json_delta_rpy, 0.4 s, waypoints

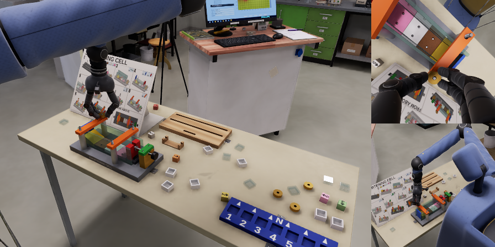R 631 -79 132, -3 6 -100, -54 84 7, 19, tips 0 -21 176, 15 19 177, -15 21 177. Base. Camera -103 -864 727, 75 40 -53, 48 -88 2

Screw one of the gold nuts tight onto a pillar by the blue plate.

{"arm": {"position": {"x": -0.6, "y": 0.1, "z": -0.1}, "rotation": {"roll": 0.1, "pitch": 0.1, "yaw": -10.7}, "grip": 0.02, "thumb": {"thumb_x": 0.0, "thumb_y": 22.4, "thumb_z": -9.9}, "index": {"index_x": 0.0, "index_y": -15.3, "index_z": -5.9}, "middle": {"middle_x": 0.0, "middle_y": -18.6, "middle_z": -6.8}}, "base": {"forward": 0.0, "left": 0.1, "turn_left": 0.0}}
